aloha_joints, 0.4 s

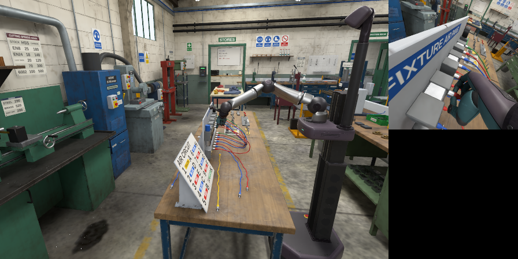R joints 20 71 50 61 87 -77 -44, 735 -86 203, 29 0 -96, -2 -100 0, 0, tips 17 36 105, 18 58 107, 6 46 62, -10 43 56, -22 42 51. Torso joints 880. Base. Camera 626 1513 709, 17 -94 -31, -99 -17 -2
[0.349, 1.247, 0.872, 1.057, 1.524, -1.344, -0.773, 0.00, 0.017, 0.036, 0.105, 0.018, 0.058, 0.107, 0.006, 0.046, 0.062, -0.010, 0.043, 0.056, -0.022, 0.042, 0.051, 0.880, 0.000, 0.000, 0.000]

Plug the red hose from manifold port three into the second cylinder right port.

[0.350, 1.242, 0.874, 1.062, 1.522, -1.338, -0.776, 0.00, 0.021, 0.058, 0.091, 0.024, 0.035, 0.090, 0.006, 0.046, 0.062, -0.010, 0.043, 0.055, -0.022, 0.042, 0.051, 0.880, 0.000, 0.000, 0.001]
